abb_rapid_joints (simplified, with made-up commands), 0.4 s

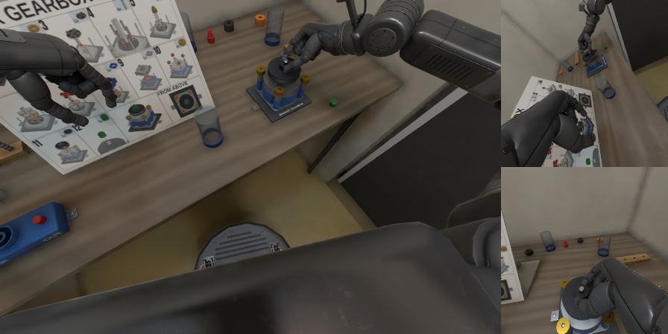R joints 91 69 -82 114 76 -42 69, 531 -205 118, 7 62 -78, 99 -11 0, 12, tips 16 28 124, 15 66 125, 7 45 63, -10 43 56, -22 42 51. L joints 82 63 -43 128 99 -84 11, 379 188 197, 1 0 -100, -59 81 -1, 21, tips 15 -21 125, 15 -72 126, 6 -43 74, -10 -40 66, -21 -39 60. Torso joints 208. Base. Head -12 59. Camera 119 -14 450, 39 -11 -91, -20 -98 3
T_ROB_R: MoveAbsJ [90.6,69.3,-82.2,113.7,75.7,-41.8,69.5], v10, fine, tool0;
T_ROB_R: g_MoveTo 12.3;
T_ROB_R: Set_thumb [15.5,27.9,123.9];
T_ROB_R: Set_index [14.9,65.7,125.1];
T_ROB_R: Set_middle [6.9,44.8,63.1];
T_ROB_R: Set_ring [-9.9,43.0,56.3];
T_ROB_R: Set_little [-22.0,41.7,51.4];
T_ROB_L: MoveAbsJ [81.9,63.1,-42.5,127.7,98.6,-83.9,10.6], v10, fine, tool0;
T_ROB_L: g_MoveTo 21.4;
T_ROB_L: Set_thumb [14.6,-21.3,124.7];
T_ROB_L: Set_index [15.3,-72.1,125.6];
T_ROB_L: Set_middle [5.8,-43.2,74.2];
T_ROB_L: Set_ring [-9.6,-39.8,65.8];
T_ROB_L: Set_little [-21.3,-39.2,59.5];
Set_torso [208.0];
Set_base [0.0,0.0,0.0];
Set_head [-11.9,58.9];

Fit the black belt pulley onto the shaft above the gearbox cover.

T_ROB_R: MoveAbsJ [90.9,69.4,-81.9,113.9,76.1,-42.3,69.5], v10, fine, tool0;
T_ROB_R: g_MoveTo 15.0;
T_ROB_R: Set_thumb [15.3,25.7,123.9];
T_ROB_R: Set_index [14.9,67.0,125.2];
T_ROB_R: Set_ring [-9.9,43.2,56.0];
T_ROB_R: Set_little [-21.4,40.9,52.0];
T_ROB_L: Set_thumb [14.7,-21.1,124.7];
T_ROB_L: Set_index [15.2,-71.9,125.5];
T_ROB_L: Set_middle [5.7,-43.3,74.4];
T_ROB_L: Set_little [-21.1,-39.2,60.1];
Set_base [0.2,-0.1,0.0];
